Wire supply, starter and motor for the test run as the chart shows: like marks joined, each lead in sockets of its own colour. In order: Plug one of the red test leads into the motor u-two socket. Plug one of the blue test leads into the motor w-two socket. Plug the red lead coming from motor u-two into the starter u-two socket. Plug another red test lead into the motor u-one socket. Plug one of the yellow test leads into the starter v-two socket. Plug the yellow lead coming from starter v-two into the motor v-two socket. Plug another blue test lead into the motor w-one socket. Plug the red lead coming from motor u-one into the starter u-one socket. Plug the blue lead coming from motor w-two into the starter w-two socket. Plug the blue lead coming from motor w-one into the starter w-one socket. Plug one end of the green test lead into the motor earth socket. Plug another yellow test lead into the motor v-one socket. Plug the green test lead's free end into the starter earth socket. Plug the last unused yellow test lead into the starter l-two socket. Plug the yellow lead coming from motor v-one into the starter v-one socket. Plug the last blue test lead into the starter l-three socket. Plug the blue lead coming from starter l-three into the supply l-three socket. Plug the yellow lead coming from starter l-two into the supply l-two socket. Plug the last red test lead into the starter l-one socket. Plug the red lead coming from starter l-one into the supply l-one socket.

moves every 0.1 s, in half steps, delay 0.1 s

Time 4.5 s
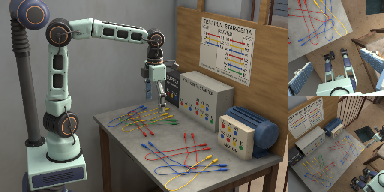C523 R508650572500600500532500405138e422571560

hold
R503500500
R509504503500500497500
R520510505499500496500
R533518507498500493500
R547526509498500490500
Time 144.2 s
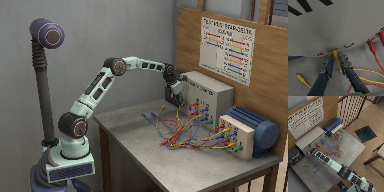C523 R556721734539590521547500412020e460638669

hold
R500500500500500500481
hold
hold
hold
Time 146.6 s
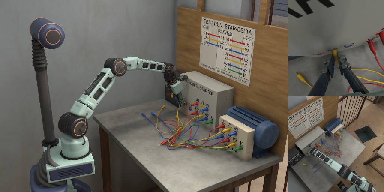C523 R556721734537591520547500412015e461639669

R487466493499494501500
R481458488499472501500e494470472
R483462480497448503500
R487472476499436504500
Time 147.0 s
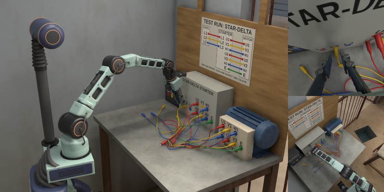C523 R552714732533591524560499420030e460635666

R490486479499430504500
R490498479500428500500
R493506479504426499500
R494510480507426498500
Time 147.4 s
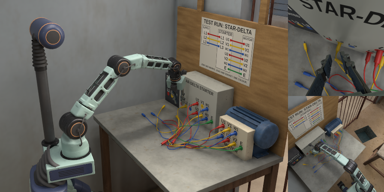C523 R550712727516592536592499460030e467632654

R495518482510428498500
R494522486513434501500
R497524489513440501500
R498524493510454501500
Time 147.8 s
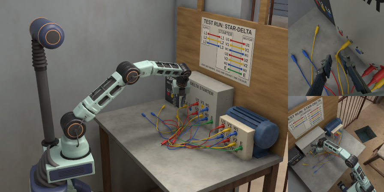C523 R549717724492588546599500517030e481642645

R497520497507470501500
R497510500504484501500
R501504499
hold
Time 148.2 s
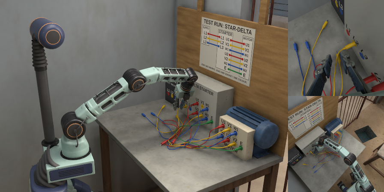C523 R548719723485587548595500531030e485648644

hold
R480498500500516500500
R462496499500532500500
R453496496499540499500
R459506496497538500500
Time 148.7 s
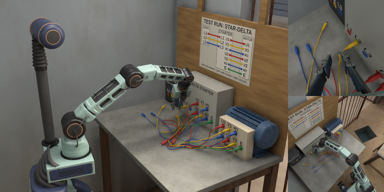C523 R544719723490586549598500520030e480640642

R473520496499522501500
R489534497
R500548500
R504550501
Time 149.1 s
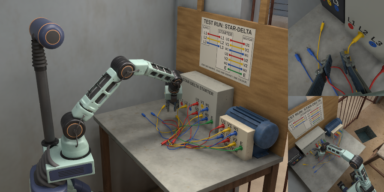C523 R539723723499587550600500502030e473631640

R518532501
R537512499
R545504499
R542504502
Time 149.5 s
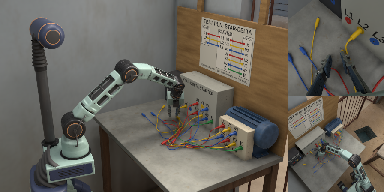C523 R544730723499587550600500502030e479638641

R525512502
R511520500
R504522499
R501518499
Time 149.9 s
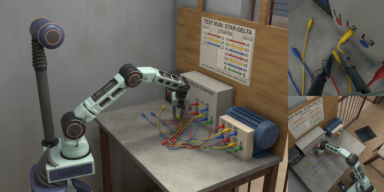C523 R548733723498587550600500502029e482642642

R500512500
hold
hold
R500502500500500500471
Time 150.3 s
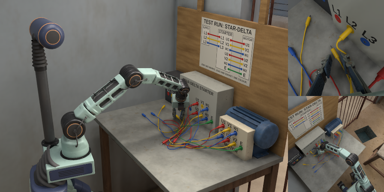C523 R548735723499587550600500502029e482642642

hold
hold
hold
hold
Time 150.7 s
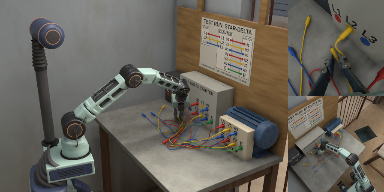C523 R548735723499587550600500502013e482642642

hold
hold
hold
R499500501500500500512
hold
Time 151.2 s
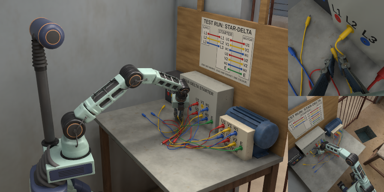C523 R548735723499587550600500502013e482642642

R501500501
hold
R500500503500496500500
R497500509500488500500
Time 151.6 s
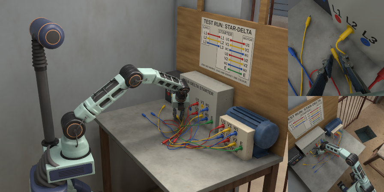C523 R548735723499587550600500502024e482642642

R499500513500484500500
R499500513500484500500
R499500510500490500500
hold
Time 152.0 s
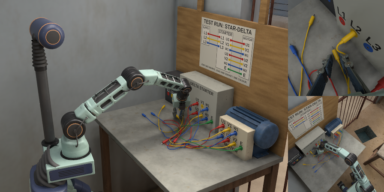C523 R548735725494587549599500512024e484646644

R499502501
R500502500500500500476
hold
hold
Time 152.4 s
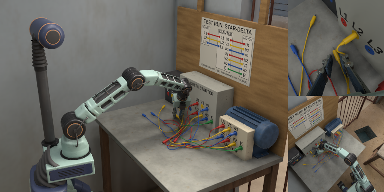C523 R548735725493587549599500514024e484646644

hold
hold
hold
hold
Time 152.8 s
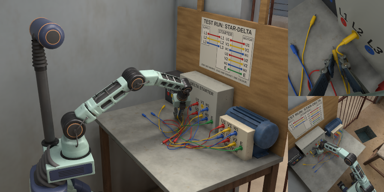C523 R548735726493587549599500514013e484646644

hold
R490486496e490484502
R480468492
R474444489
R473430485499504501500
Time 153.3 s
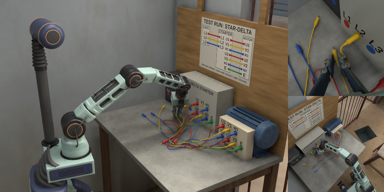C523 R545728724494587549599499513013e480640643

R477418481499512501500
R486412478496520501500
R500412472494528500500
R511416469493536502500
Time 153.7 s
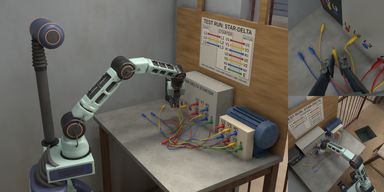C523 R541712720499588548600500502013e473631640

R525424460493542502500
R538434453496548501500
R549454447496556501500
R554474444497560500500
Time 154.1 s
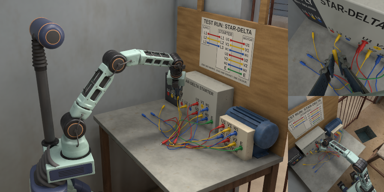C523 R548697710514589543595500468013e463622638

R557500450501562499500
R556520451503562497500
R549538461503558497500
R541546473503552494500
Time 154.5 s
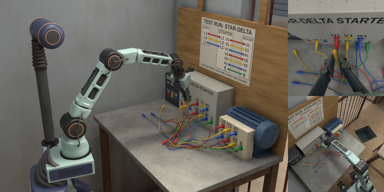C523 R561699698534588532567501425013e459620640

R528542488503538494500
R518532498501526496500
R508518500500514497500
R503506500
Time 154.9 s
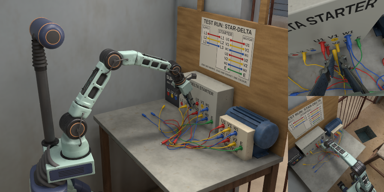C523 R565705697543587525550501413013e458621644

hold
hold
hold
hold
R514502503500506500500
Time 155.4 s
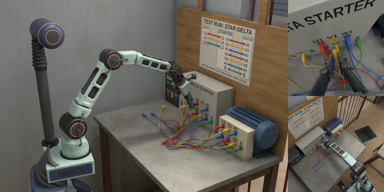C523 R565706697543587525549500413013e458621645

R528504505500510500500
R527506507500508500500
R520500505
R516498507
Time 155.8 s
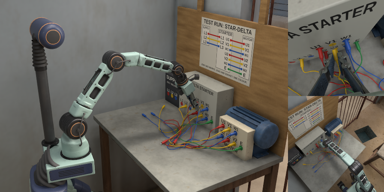C523 R570706698544587522545500411013e461624648

R514500508
R516500510500500497500
R521498512501500496500
R521496512503500494500
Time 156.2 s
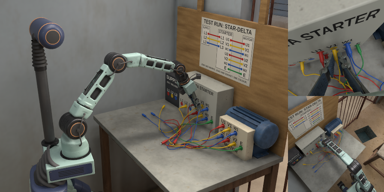C523 R573706699544587522545500411013e464627649

R526496514
R524496512504500493500
R516498507
R506500503503500497500
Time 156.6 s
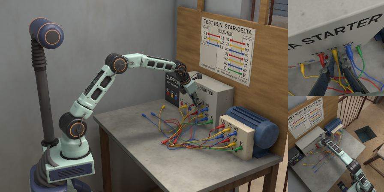C523 R574706700545587522545500411013e465628650

R497502497501500499500
R496502496
hold
hold
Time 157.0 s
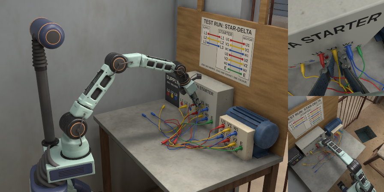C523 R574706700546586523545500411013e464627649

R499502499497502503516
R497498500
R492484500500500500500
R482466499500496500500
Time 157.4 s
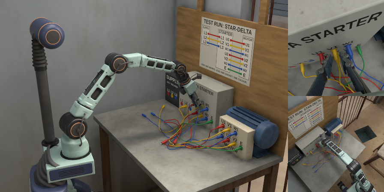C523 R573706700545587522544500410029e464627649

R463452506499480504500
R445448516496462507500
R433454529494450509500
R421468544492444509500
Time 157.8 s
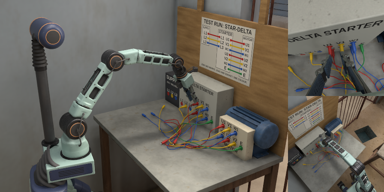C523 R564696702538588528561500421029e460623645

R417486551492442509500
R416498552494444506500
R419508552496446504500
R417516554497444503500e496500507
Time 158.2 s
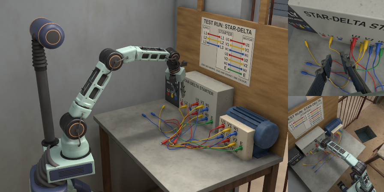C523 R544694715518592536590499457029e459621642

R422526552499446501500
R423534551501448501500
R426544548504448501500
R430552546507446501500
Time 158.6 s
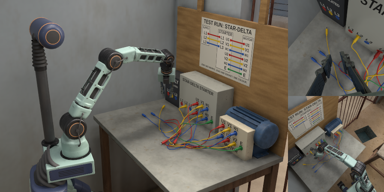C523 R527701726502592540600500496029e459621644

R437562542507446501500
R445566536509448503500
R454570530510450504500
R466568520510456504500
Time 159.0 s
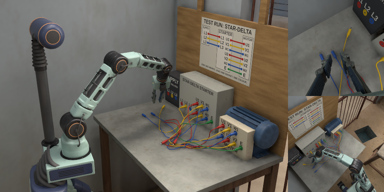C523 R515715734483589543593500536029e467628646

R480556512509466503500
R490538504506476503500
R497518500504488501500
R499506501
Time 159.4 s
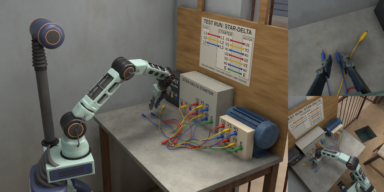C523 R512724736474587542585500553029e473634647

R499500501500500500500
R500500500
R501504499
R504520499499500499500
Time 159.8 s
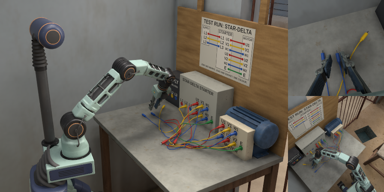C523 R512724736473587542585500553029e473634647

R507538501496500499500
R506542503
R501534501
R500524500
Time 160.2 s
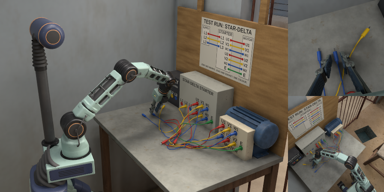C523 R513732736474587541585501553029e476638649

R500518500501500499471
R500510500
hold
hold
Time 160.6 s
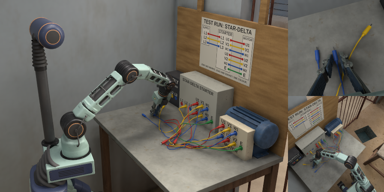C523 R513735736474587541585500553013e476639649

hold
hold
R500496500
R500480500
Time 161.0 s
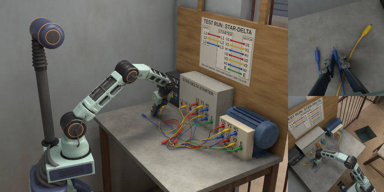C523 R513735736474587541585500553013e476639649

R504458499497502500500
R514436494496518499500
R527424490493538496500
R541422481490554496500
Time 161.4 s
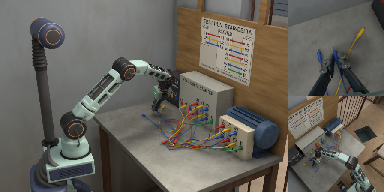C523 R516722735482589542592500540013e470632647

R552434475489564497500
R563452472492570500500
R570466468493574499500
R573486468494574500500
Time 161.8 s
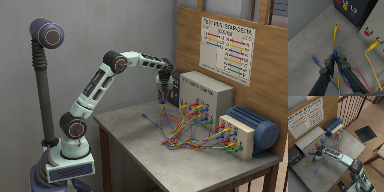C523 R527711729501591541600500497013e463625646

R570500471500574500500
R569514472506574497500
R562526474507574493500
R552538481507570493500
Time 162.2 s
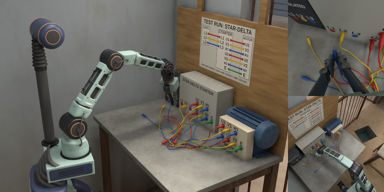C523 R543712723523591535583500444013e459623649

R541542487508562491500
R531538494506548491500
R518526501503534491500
R509516503
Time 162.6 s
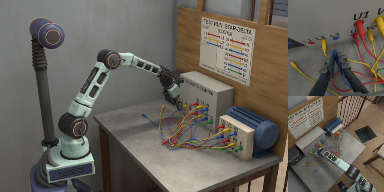C523 R551720721542587526551500414013e454626659

R501506501500506500500
hold
hold
hold
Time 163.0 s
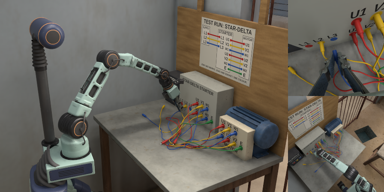C523 R552721721543587525549500413013e454626660

hold
R500502497
hold
R500502500
hold
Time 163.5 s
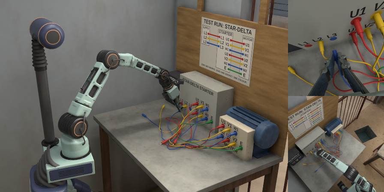C523 R552721721543587525549500413013e454626660

hold
hold
R517498503500502500500
R533498507499504501500
R531500508499504501500
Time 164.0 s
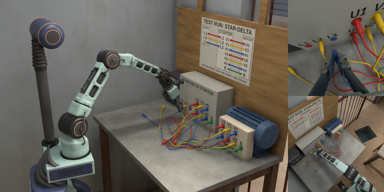C523 R554721721543587524548500412013e456629661

R520500508
R514498508
R514500508
R516500510501500499500
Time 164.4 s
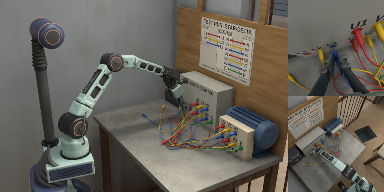C523 R558721723543587523547500412013e458631663

R520500511
R523498511501500496500
R523496511503500494500
R521498510
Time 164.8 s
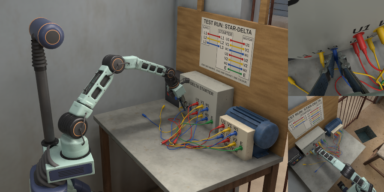C523 R561721724543587523547500412013e460634664

R514496505e497502506
R506498503503500497500
R497500497501500499500
R494500497
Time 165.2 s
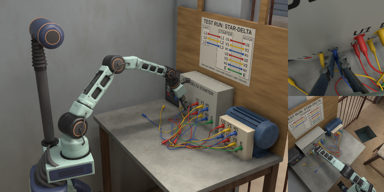C523 R561721724543587524547500412013e460633664

hold
hold
R499500499499500501516
R499498499
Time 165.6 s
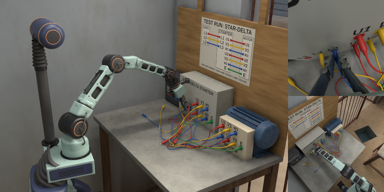C523 R561721724544587524547500412013e459633664

R491486497
R480468495499498501500
R460454495497482503500
R443450498496462507500
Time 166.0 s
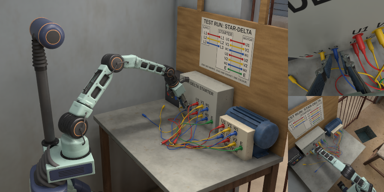C523 R559718724543587524548500412029e458631663

R429458504494450509500
R419470508493442507500
R410482513493440507500
R407490513494440506500
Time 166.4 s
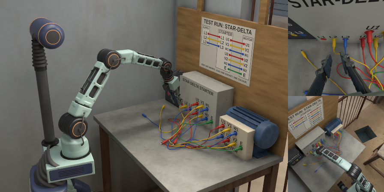C523 R544709724529590532575499434029e455623653

R405500514496438504500
R408508514499440501500
R411518514501440501500
R411524514504440501500
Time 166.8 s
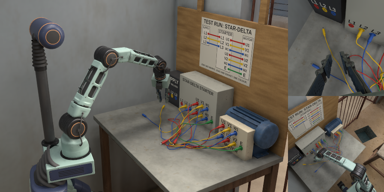C523 R522709728509592539598499478029e453618645

R415532513506438503500
R424538512509438503500
R439544511510440504500e534520500
R453548508510444504500
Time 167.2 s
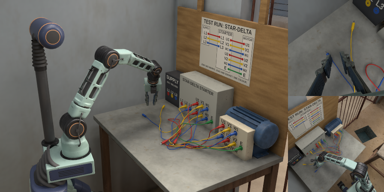C523 R504717730489590543597500524029e457620642

R470540505510456504500
R487528502507472504500
R494514500503486503500
R500506500500496500500
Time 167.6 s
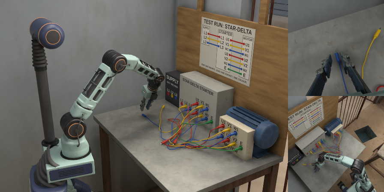C523 R499724731475587543587500550029e463624643

hold
R500500500
R500504500
R503520500
